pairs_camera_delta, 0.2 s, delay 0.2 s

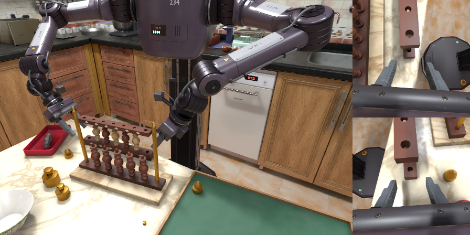R -384 45 860, 60 78 18, -35 46 -82, 55. L -54 79 740, -49 61 62, 47 -42 78, 55. Base. Camera 512, -1 -87 -48

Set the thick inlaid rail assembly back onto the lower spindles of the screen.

R: position x=+0 y=+0 z=+0 | L: position x=-2 y=+23 z=+13 rotation rx=+3.1 ry=-8.8 rz=+0.7 | base forward=+0 left=+0 turn_left=+0.0
